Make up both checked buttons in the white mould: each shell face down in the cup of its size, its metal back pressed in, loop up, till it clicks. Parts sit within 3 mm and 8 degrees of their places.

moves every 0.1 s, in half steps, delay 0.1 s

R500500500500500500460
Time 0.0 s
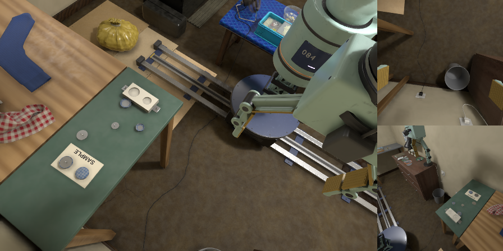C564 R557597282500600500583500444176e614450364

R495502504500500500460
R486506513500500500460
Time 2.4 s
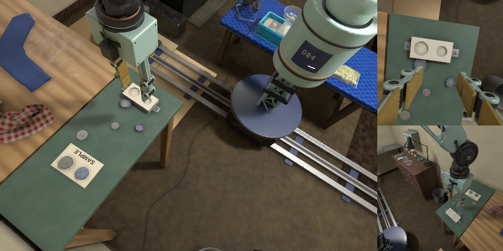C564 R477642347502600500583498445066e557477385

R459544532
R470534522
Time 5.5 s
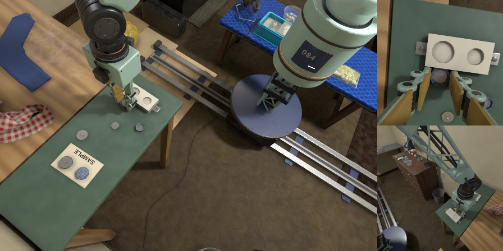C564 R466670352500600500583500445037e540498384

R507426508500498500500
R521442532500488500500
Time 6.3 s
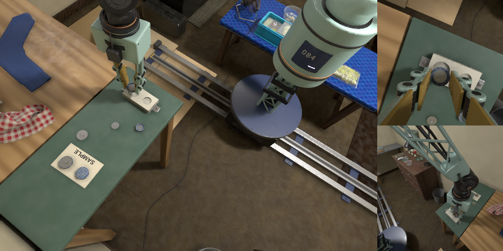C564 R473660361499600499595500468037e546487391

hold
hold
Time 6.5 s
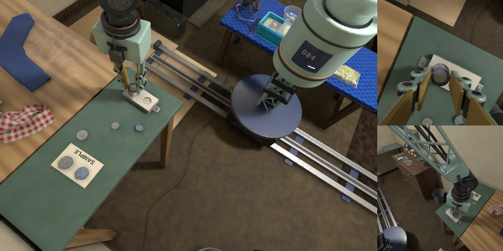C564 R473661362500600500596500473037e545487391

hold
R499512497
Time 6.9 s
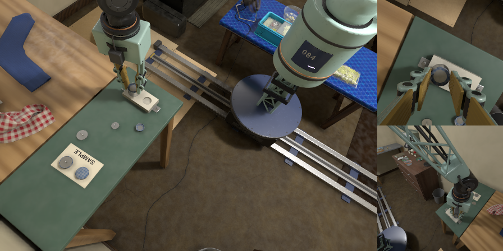C564 R473662362500600500596500473037e545488391

R500524500
R500518500
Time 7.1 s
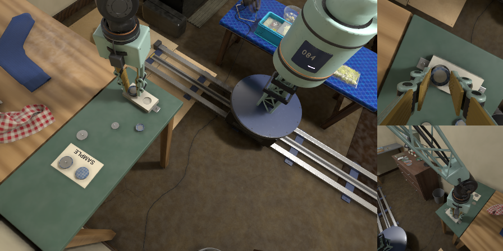C564 R473665362500600500596500473037e543490390

R500516500500500500508
R500508500
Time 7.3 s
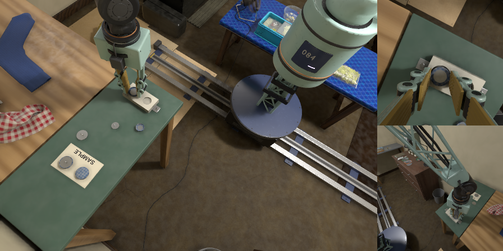C564 R473667362500600500596500473037e543491390

hold
hold
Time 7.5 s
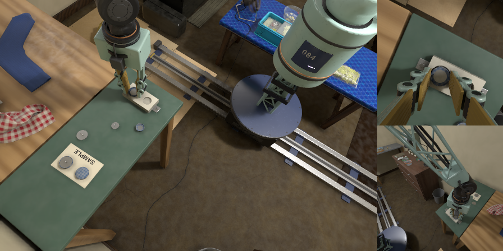C564 R473667362500600500596500473040e542491390

hold
hold
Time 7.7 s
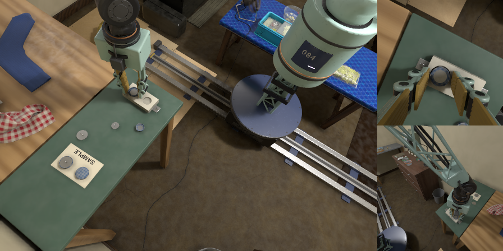C564 R473667362500600500596500473045e542492390

R500496500
R500486500500498500490
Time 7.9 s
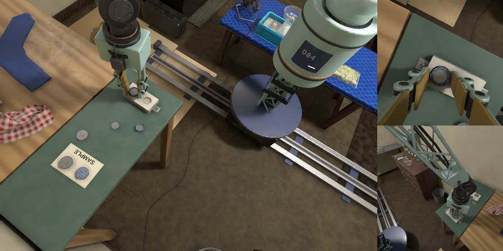C564 R473667362500600500596500473045e542491390

R498470499500490500485
R494458494500480500500
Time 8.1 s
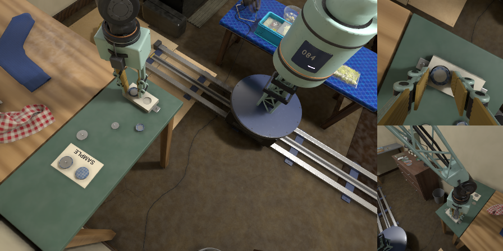C564 R473665362500600500597500475045e543491390

R482454479500470500500
R467458464500464500500
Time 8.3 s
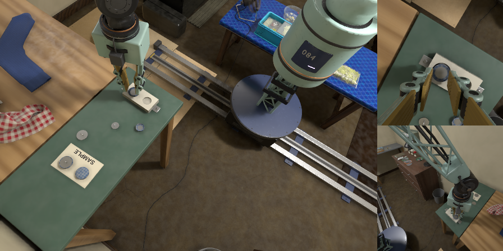C564 R472661361500600500599500483030e544488391

R455476450500462500500
R447492443500462500500
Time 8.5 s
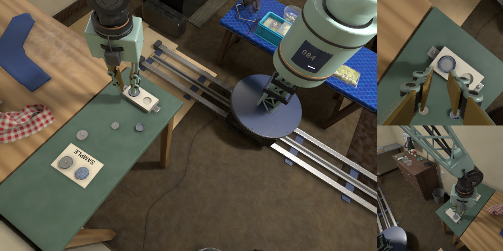C564 R468656356500600500600500496030e545488390

R445500438500464500500
R445500438500464500500
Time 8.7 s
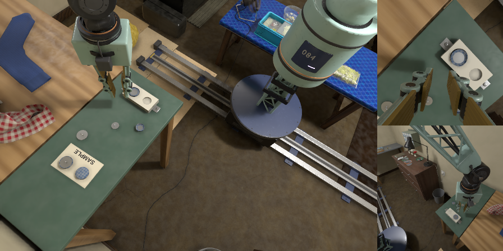C564 R463656350501600500600499510030e544491387

R445500438499462502500
R446504441498462504500
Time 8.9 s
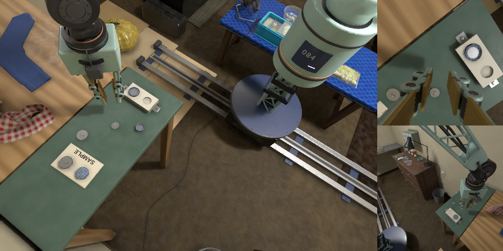C564 R457656344502600501597498523030e541497383

R446504441498462504500
R445502438498462504500
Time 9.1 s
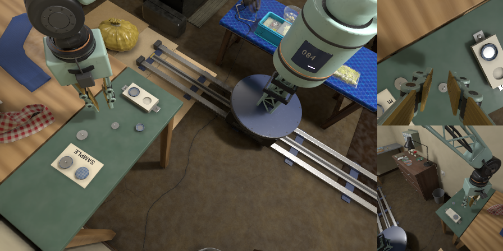C564 R452656338501600501593499536030e539503380

R447506439498464504500
R450508445498464504500
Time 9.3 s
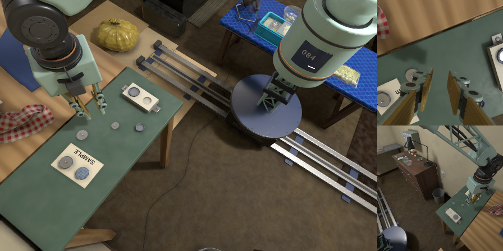C564 R446656331501600501587498549030e537509377

R457516454496462503500
R464522462496462503500
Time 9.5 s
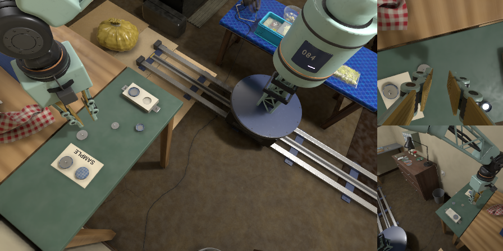C564 R441657326501600501580498560030e534516373

R474526472498462504500
R483526481498464504500
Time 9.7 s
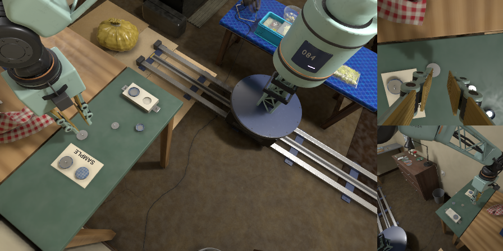C564 R438659323501600501571499570030e532523371

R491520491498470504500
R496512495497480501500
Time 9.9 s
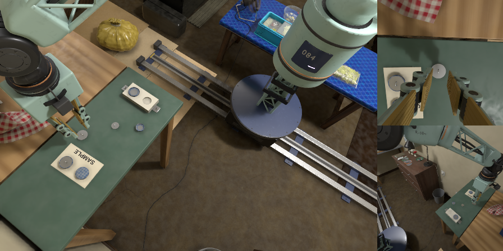C564 R436661321501600501561499579030e531527370

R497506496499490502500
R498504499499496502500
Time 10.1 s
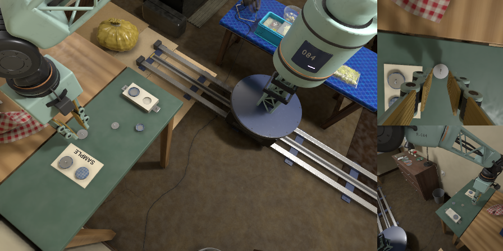C564 R436663320501600500556499583030e531528370

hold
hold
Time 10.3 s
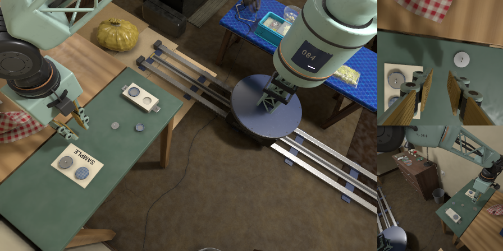C564 R436663320500600500555500583030e531528369

R499500511500504500485
R498500524500506500500
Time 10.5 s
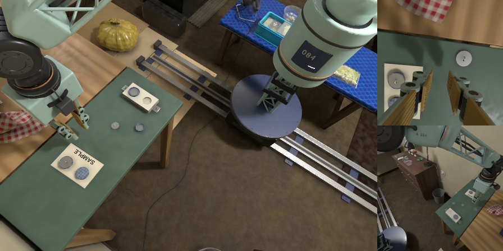C564 R436663320500600500556500583030e531528370

R496502545500508500500
R494506561500508500500
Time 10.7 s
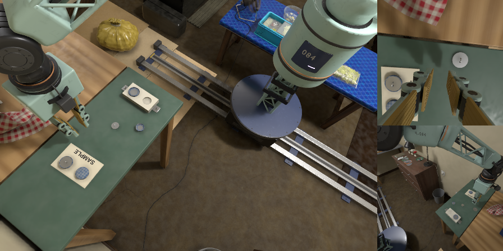C564 R436663324500600500558500582023e531527371

R492514560500510500500
R494522549500510500500
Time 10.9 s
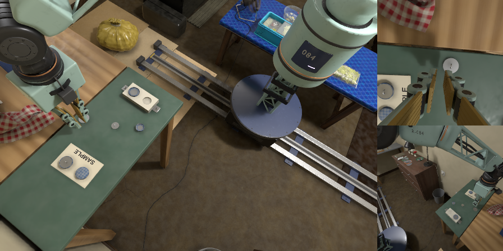C564 R435664330500600500560500580015e530525374

R497528526501510498500
R500528512501508498500
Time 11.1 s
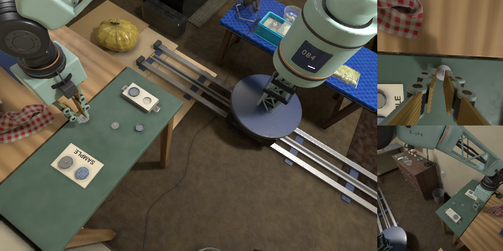C564 R434666335500600500563500577015e529524377

R499522502500506500500
R500516500502506501500
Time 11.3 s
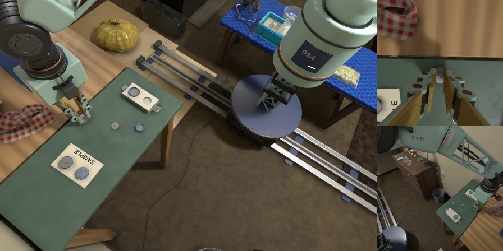C564 R434669335500600500565500576015e528526378

R500508500
hold
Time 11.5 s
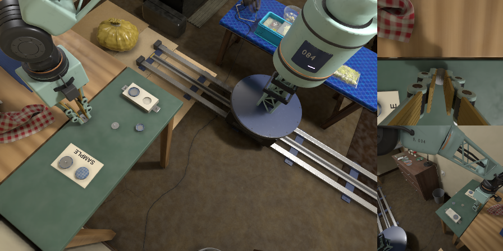C564 R434670335500600500567500574015e527527377

hold
hold
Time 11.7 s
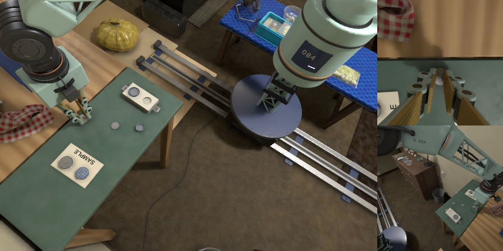C564 R434671335500600500567500574015e528527377

R500500500500500500485
R500500500
hold
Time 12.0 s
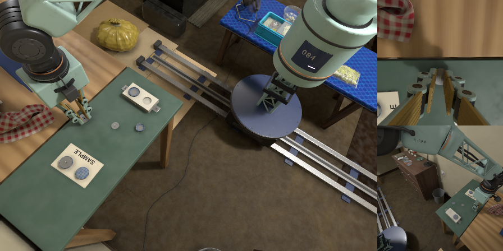C564 R434671335500600500567500574015e528527377

hold
hold
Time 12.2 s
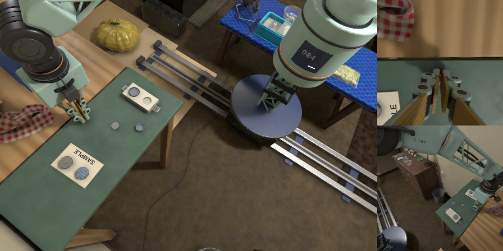C564 R434671335500600500567500574003e528527377

hold
R500498500
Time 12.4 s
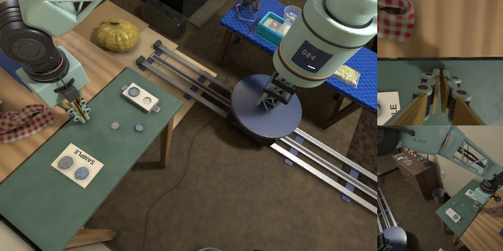C564 R434671335500600500567500574003e528527377

R500488500
R502472501
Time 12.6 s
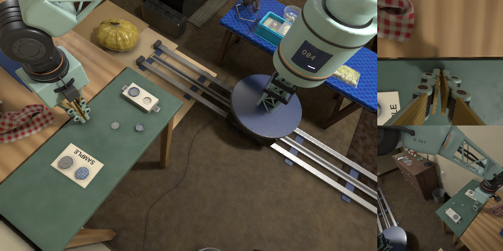C564 R434670335500600500567500574003e528527377

R507446504
R518430512
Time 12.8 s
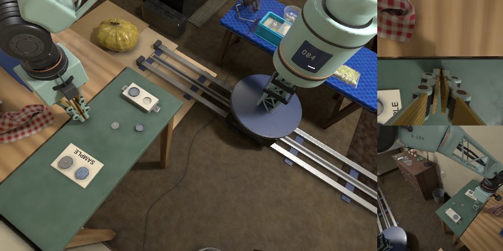C564 R435667335500600500567500574003e528525377

R544436531
R571462550
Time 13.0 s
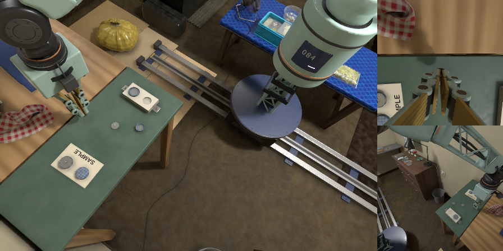C564 R437659337499600500567501574003e531519379

R587484562
R591492564
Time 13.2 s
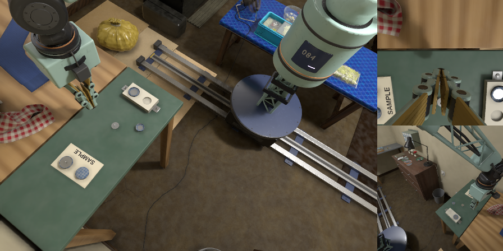C564 R445656343498600500567502574003e535508382

R592500562
R590502561
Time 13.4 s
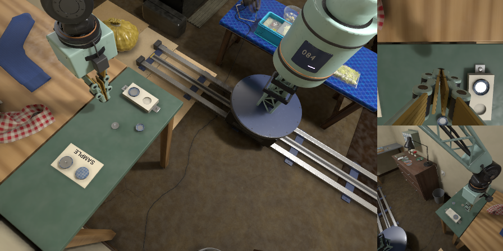C564 R454656349498600499567502574003e539498385

R579506555
R566514546
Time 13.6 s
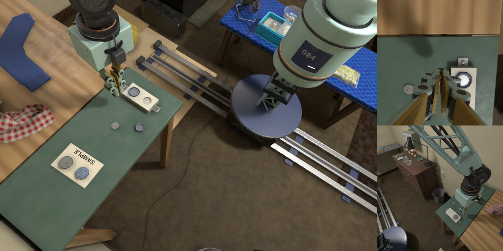C564 R463656355498600499567502574003e543491388

R546522532
R531526519
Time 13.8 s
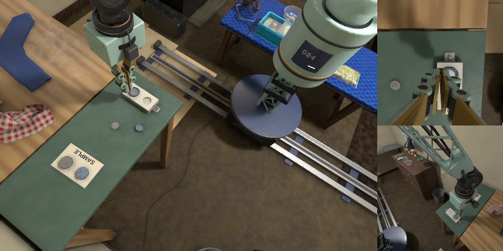C564 R470658360498600499567501574003e545487390

R518520510
R509514505
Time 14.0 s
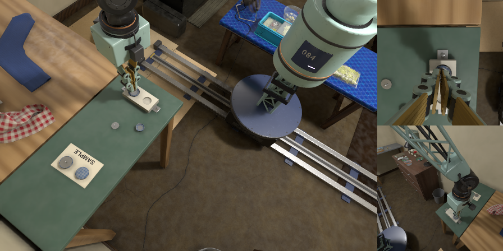C564 R472660362500600500567500574003e545487391

R504506502
hold
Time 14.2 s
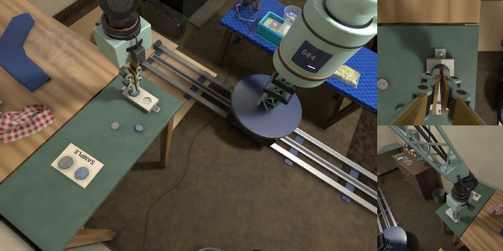C564 R473661362500600500567500574003e545487391

hold
hold
